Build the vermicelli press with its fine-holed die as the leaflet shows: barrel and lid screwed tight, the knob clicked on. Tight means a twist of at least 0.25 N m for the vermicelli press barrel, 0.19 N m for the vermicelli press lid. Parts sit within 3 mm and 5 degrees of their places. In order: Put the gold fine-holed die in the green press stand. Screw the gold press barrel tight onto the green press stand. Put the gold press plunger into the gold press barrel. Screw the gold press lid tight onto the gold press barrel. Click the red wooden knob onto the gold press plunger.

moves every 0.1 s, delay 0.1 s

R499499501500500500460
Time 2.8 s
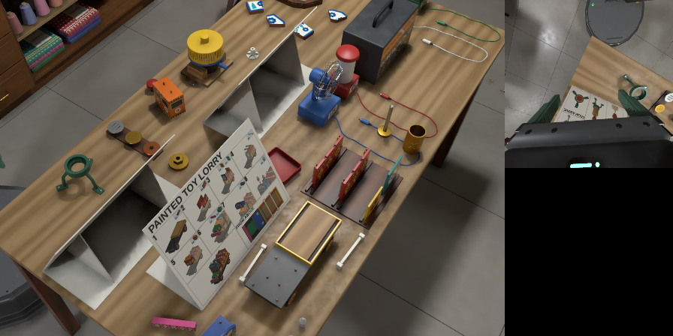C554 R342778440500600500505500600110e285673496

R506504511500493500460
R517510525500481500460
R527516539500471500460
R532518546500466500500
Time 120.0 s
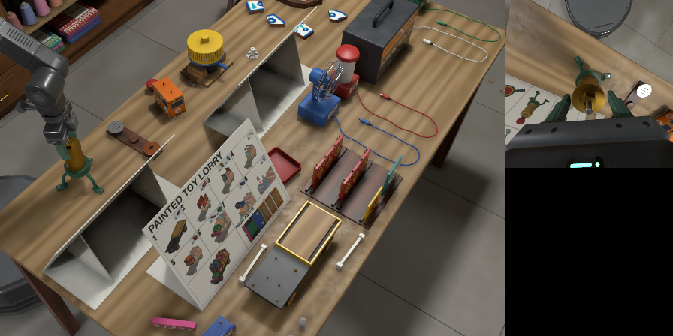C554 R371806491501600500493500600070e313680519

R499499500500441500500
R499499501500440500500
R499499501500440500500
R499499500500440500500
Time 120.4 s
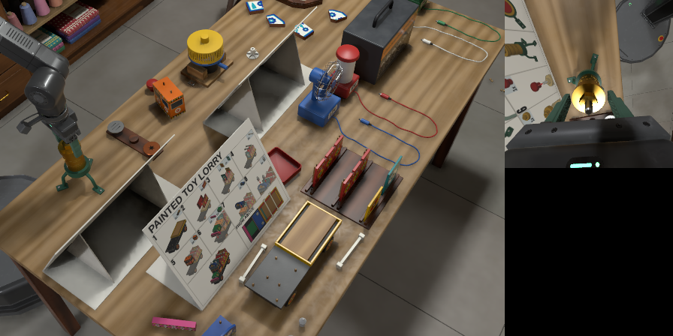C554 R371805491500600501419500558070e313680519

R499499500500440500500
R499499500500440500500
R499500501500440499500
R499500501500441499500
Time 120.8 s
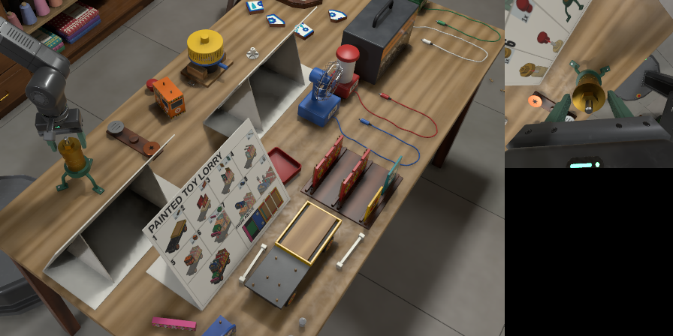C554 R371805491499600501403499474070e313680519

R499499500500441500485
R499499500500455500500
R499499500500479500500
hold
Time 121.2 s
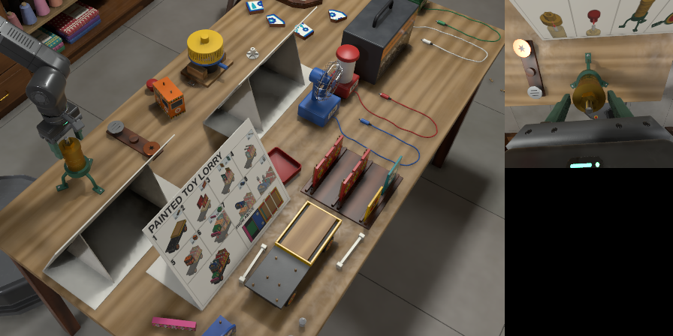C554 R371805491499600500451500413068e313680519

R499499501
hold
R499499501500500500494
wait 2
R499499501500525500500
R499499501500549500500
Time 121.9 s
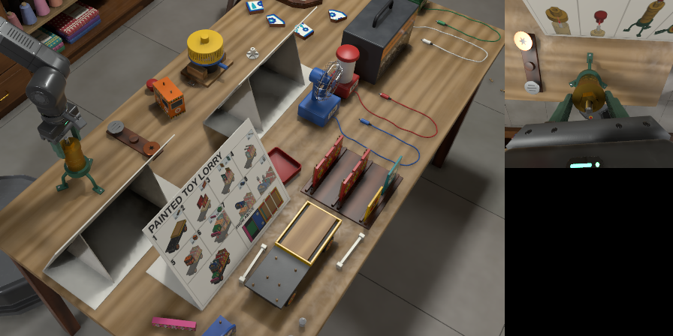C554 R371805491499600500455500411060e313680519

R499499501500559500500
R499499501500559500500
R499499501500560500500
R499499501500560500500
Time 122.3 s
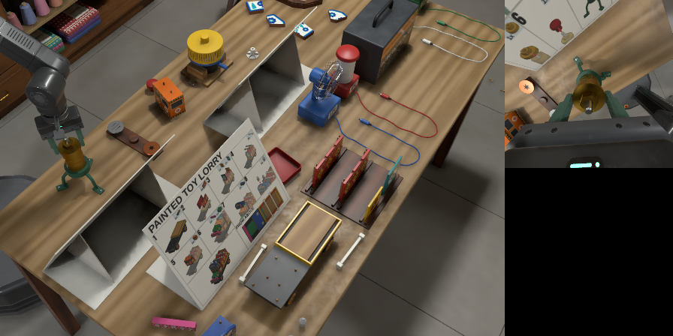C554 R371806491500600501409500458060e313680519

R499499501500560500500
R499499501500560500500
R499499501500560500500
R499499501500560500500
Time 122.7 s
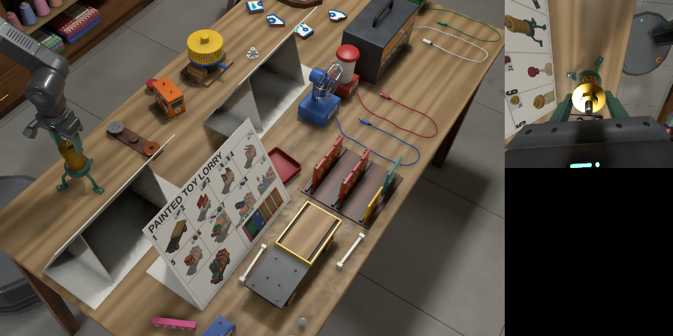C554 R371806491500600501416500554060e313680519

R499499501500560500500
R499499501500560500500
R499499501500560500500
R499499501500559500500
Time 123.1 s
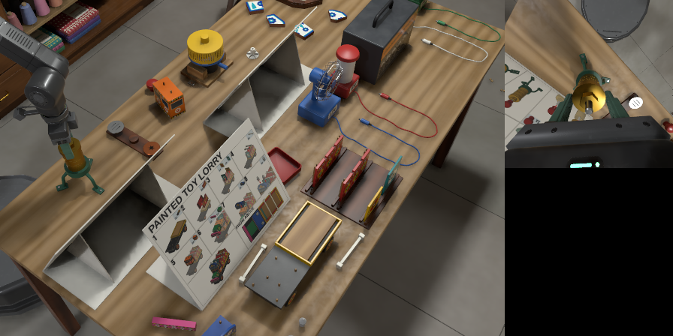C554 R371806491501600500488500599060e313680519

R499499501500559500500
R499499501500560500500
R499499501500560500500
R499499501500560500500
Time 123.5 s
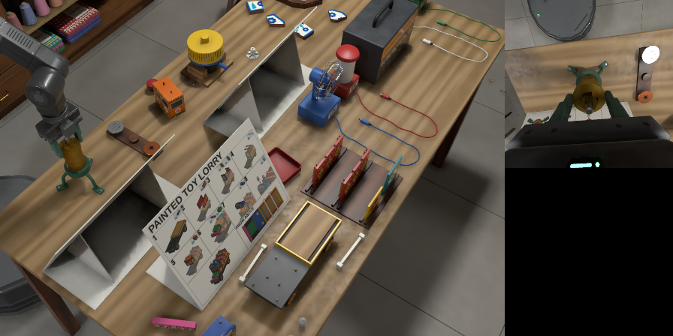C554 R371806491501600500569500573060e313680519

R499499501500560500500
R499499501500560500500
R499499501500560500500
R499499501500560500500
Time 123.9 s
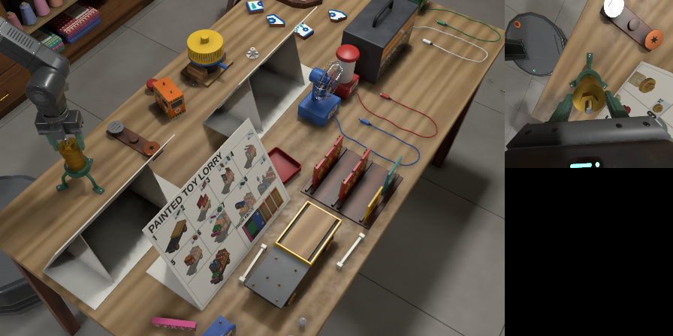C554 R371806491500600499600500493060e313680520

R499499501500560500500
R499499501500560500500
R499499501500560500500
R499499501500556500500
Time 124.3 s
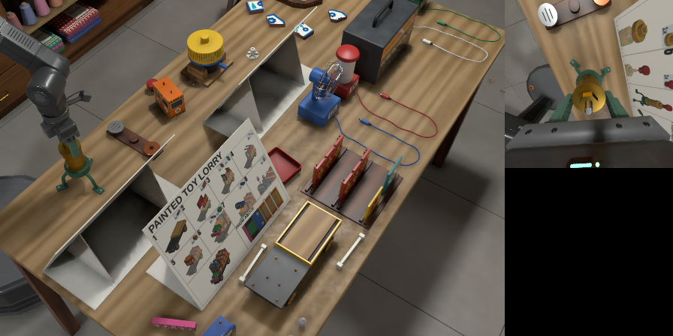C554 R371806491499600499558500419060e313681519

R499498501500535500500
R499498501500513500500
hold
hold
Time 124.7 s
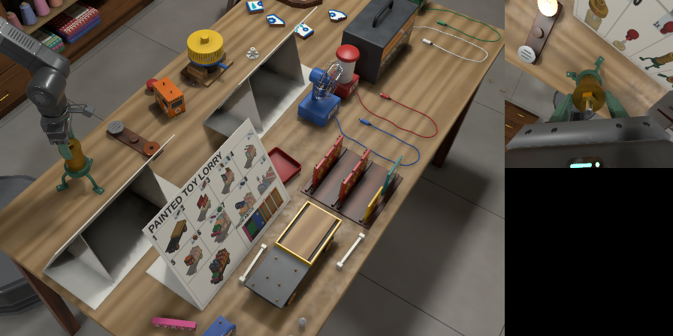C554 R371806491499600500508500400060e313681519

R499498501500500499514
R499498501500500499509
hold
hold
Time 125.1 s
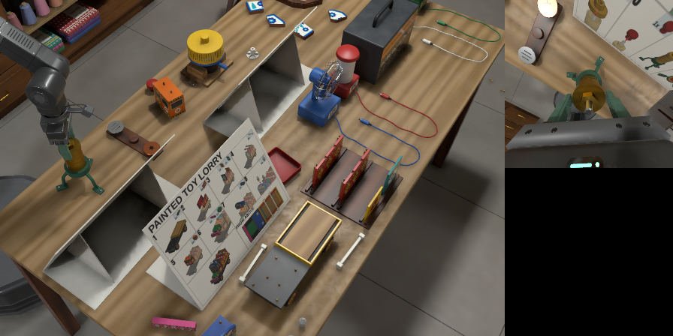C554 R371806491500600500508500400073e313680519

R499500500500496500500
R499500500500475500500
R499499500500453500500
R499499501500443500500
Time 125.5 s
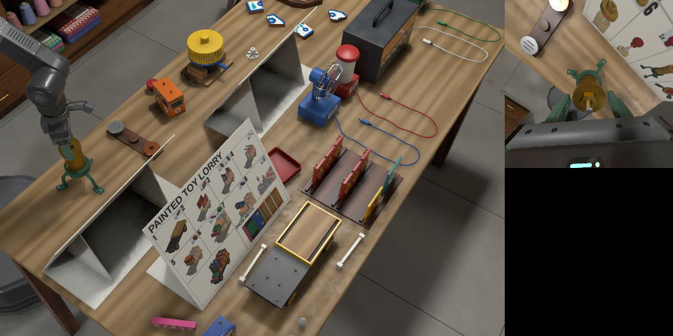C554 R371806491500600500523500403069e313680519

R499499501500441500500
R499500500500440500500
R499500500500440500500
R499499500500440500500
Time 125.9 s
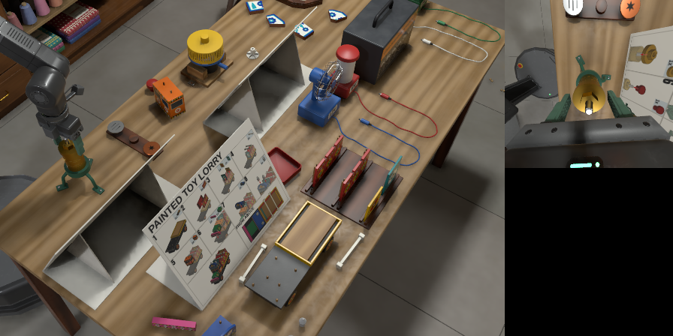C554 R371806491500600500593500464069e313680519

R499499501500440500500
R499499501500441500500
R499499500500441500500
R499499500500440500500
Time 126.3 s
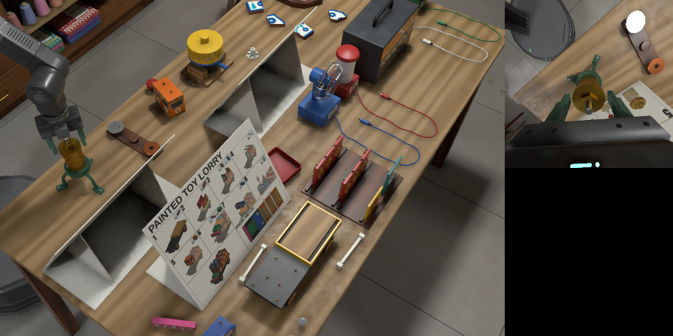C554 R371806491500600500587500549069e313680520

R499500500500440500500
R499500501500440500500
R499499501500440500500
R499499501500440500500
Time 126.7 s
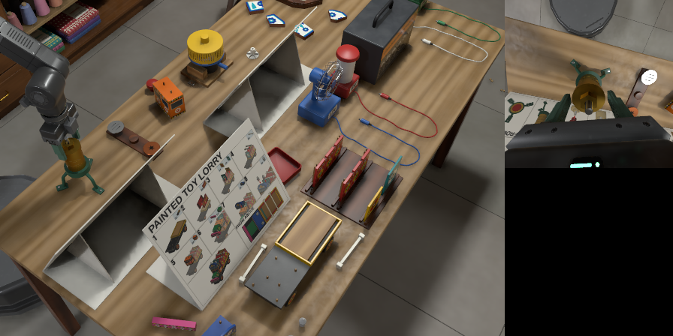C554 R371806491500600500518500598069e313680519

R499499500500440500500
R499499500500441500500
R499499500500441500500
R499500500500440500500
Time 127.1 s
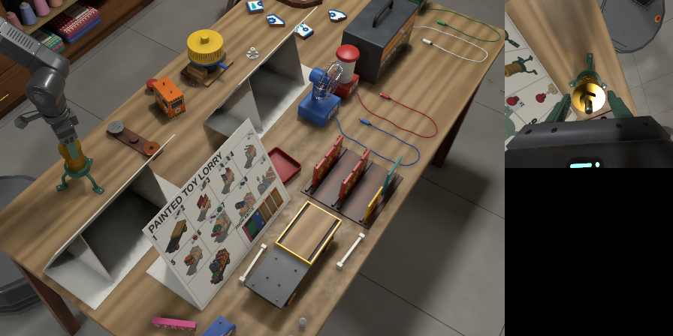C554 R371806491500600500436500576069e313680519

R499500500500440500500
R499499501500440500500
R499499501500440499500
R499499501500440499500
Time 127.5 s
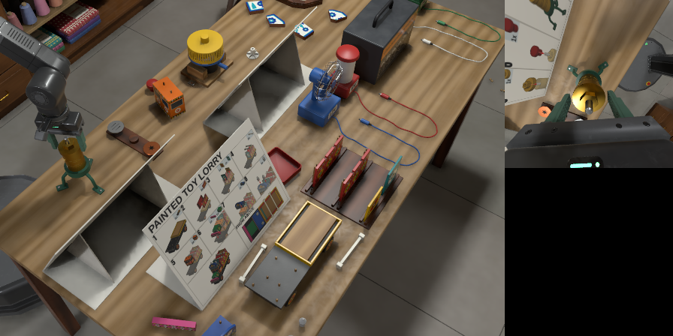C554 R371806491499600500400499498069e313681519

R499499500500441500500
R499499500500440500500
R499500500500444500485
R498500500500465500500
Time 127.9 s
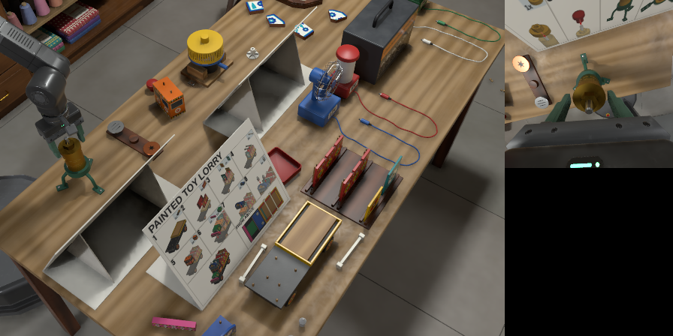C554 R371806491499600500437500422069e313680519

R499499501500487500500
R499499501
hold
hold
R499499501500525500500
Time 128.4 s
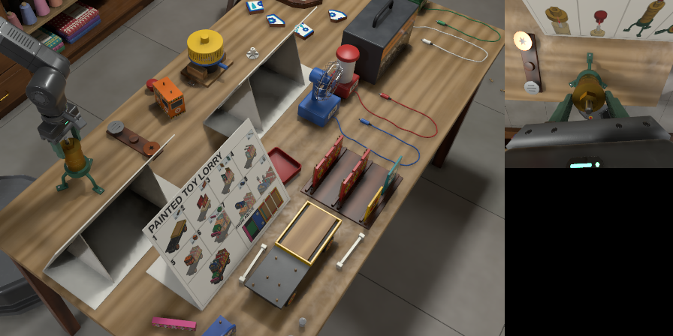C554 R371806491499600500455500411061e313681519

R499499501500549500500
R499499501500559500500
R499499501500560500500
R499499501500560500500
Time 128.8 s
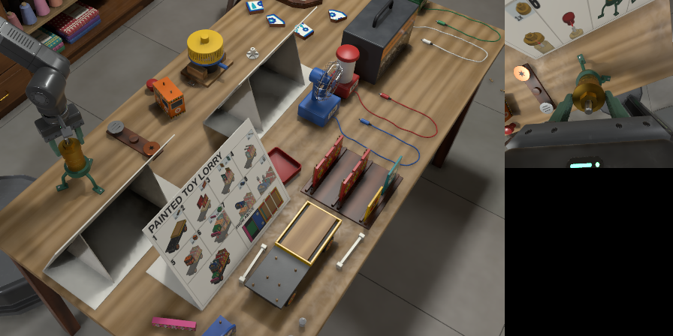C554 R371806491499600500414500449061e313681519

R499499501500560500500
R499499501500560500500
R499499501500560500500
R499499501500559500500
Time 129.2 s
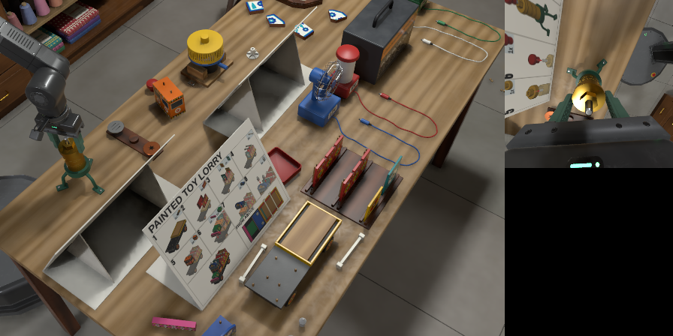C554 R371806491500600501406500534061e313681519

R499499501500559500500
R499499501500560500500
R499499501500560500500
R499499501500560500500
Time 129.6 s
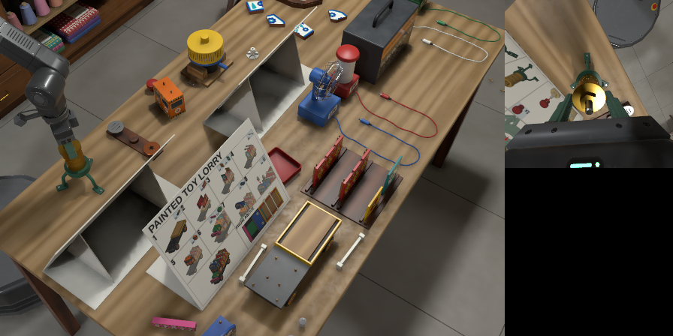C554 R371806491500600500466500594061e313680519

R499499501500560500500
R499499501500560500500
R499499501500560500500
R499499501500560500500
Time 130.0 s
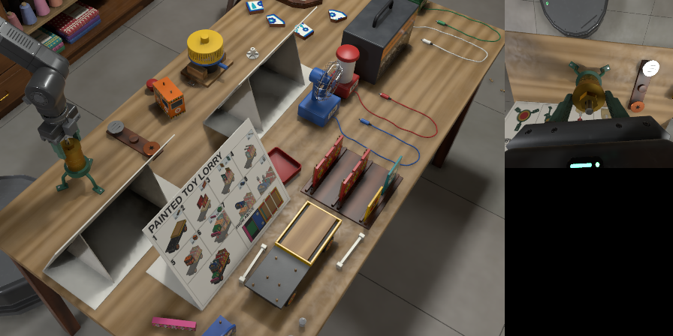C554 R371806491501600500551500586061e313680519

R499499501500560500500
R499499501500559500500
R499499501500559500500
R499499501500560500500
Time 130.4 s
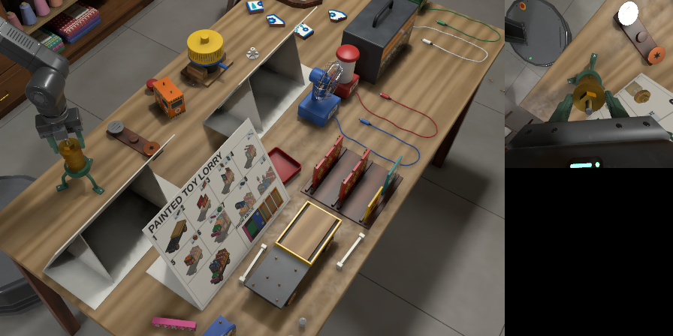C554 R371806491500600499597500526061e313680519

R499499501500560500500
R499499501500560500500
R499499501500560500500
R499499501500560500500
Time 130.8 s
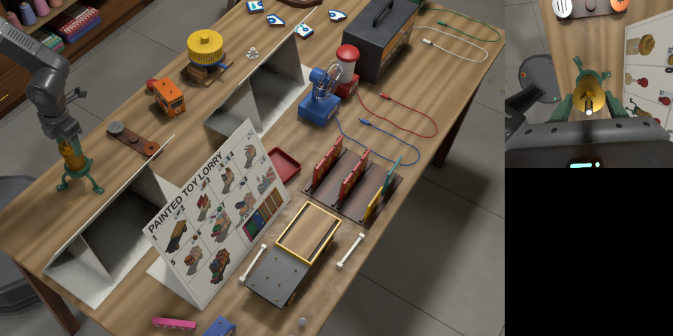C554 R371806491500600499574500433061e313681519

R499499501500556500500
R499499501500535500500
R499499501500513500500
hold
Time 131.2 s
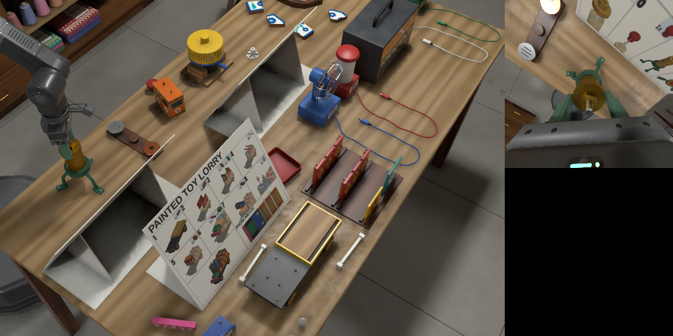C554 R371806491499600500510500401061e313681519

hold
R499499501500500500514
R499499501500500500509
hold
hold
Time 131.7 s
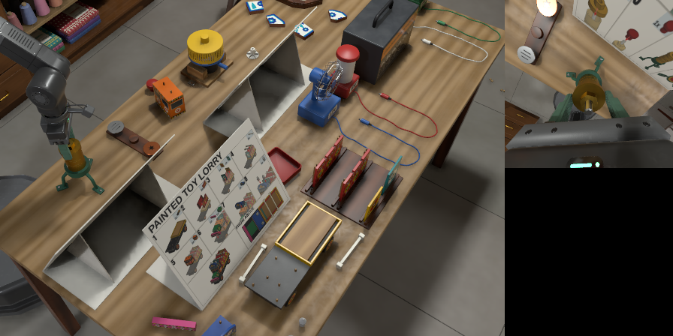C554 R371806491499600500508500400061e313681519

R499499500500496500500
R499499500500476500500
R499499500500455500500
R499499501500445500500
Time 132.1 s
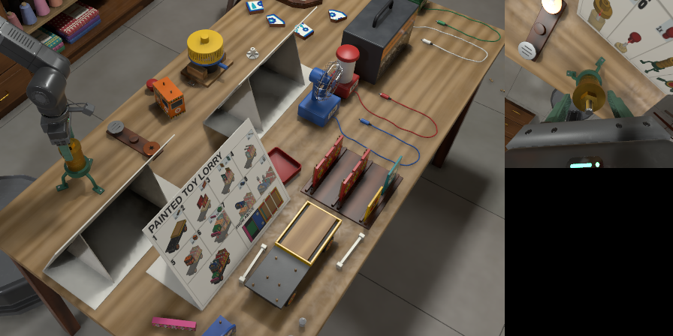C554 R371806491499600500522500403070e313681519

R499499501500443500500
R499499500501442500500
R499499500501442500500
R499500500500442500500
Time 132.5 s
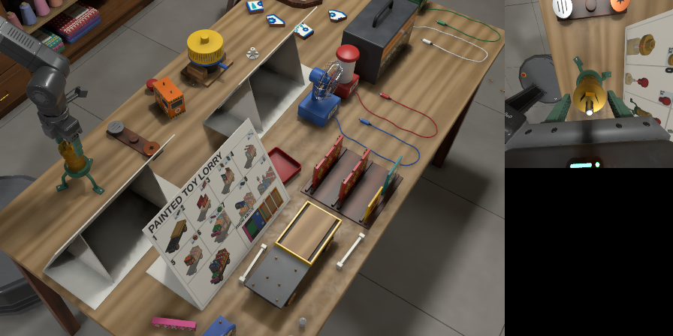C554 R371806491500600500587500451070e313681519

R499500501500442499500
R499499501500442500500
R499499500500442500500
R499499500500442500500
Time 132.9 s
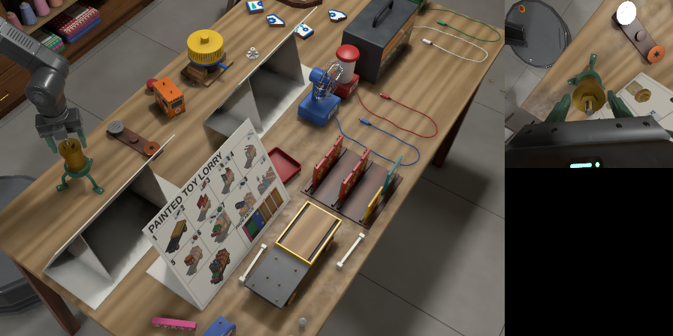C554 R371806491500600500597500523070e313680519

R499499500500446500485
R499499501500466500500
hold
R499500500500498500500
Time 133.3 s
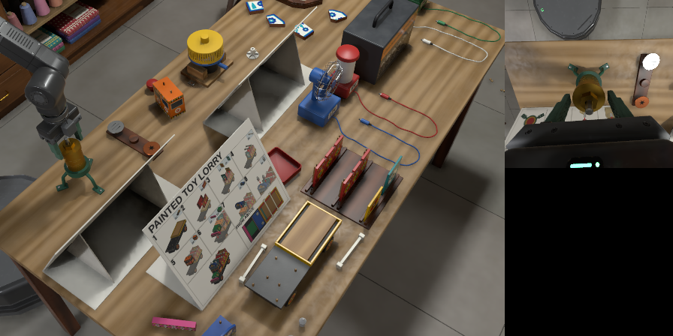C554 R371806491500600500549500587066e313680519

hold
hold
R500500501500500500494
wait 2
R500500501500520500500
R499500501500540500500
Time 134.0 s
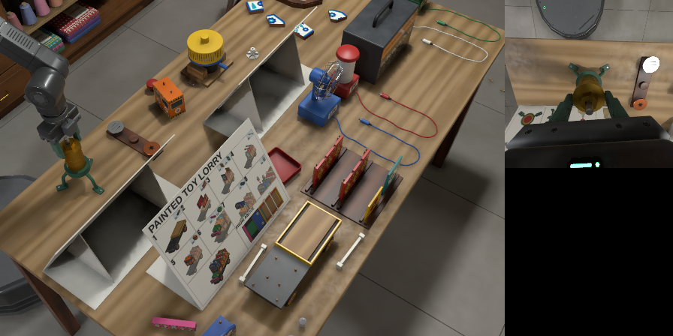C554 R371806491500600500547500588060e313680519

R499500500500549500500
R499500500500549500500
R499500500500549500500
R499500500500549500500
